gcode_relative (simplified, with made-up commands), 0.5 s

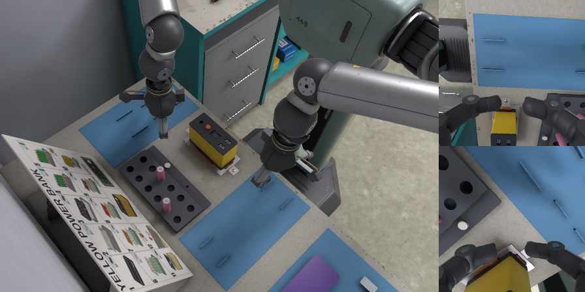R 506 -161 83, 0 -1 -100, -60 -80 1, 28, tips 0 -24 129, 23 100 131, 0 21 131, -23 98 133. L 440 151 155, 0 -1 -100, 100 -3 0, 21, tips 0 20 129, 23 -103 129, 0 -18 131, -23 -102 129. Base. Camera 853 336 968, -40 -34 -85, -72 69 6

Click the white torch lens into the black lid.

T1 G91 G1 X26.2 Y37.2 Z-28.6 A0.3 B0.0 C20.4 S27.0
T1 M100 (index) 0.0 -0.2 0.9
T1 M100 (middle) 0.0 1.1 0.1
T1 M100 (ring) 0.0 0.0 -0.4
T2 G91 G1 X0.3 Y6.5 Z0.8 A0.0 B-0.1 C1.0 S21.3
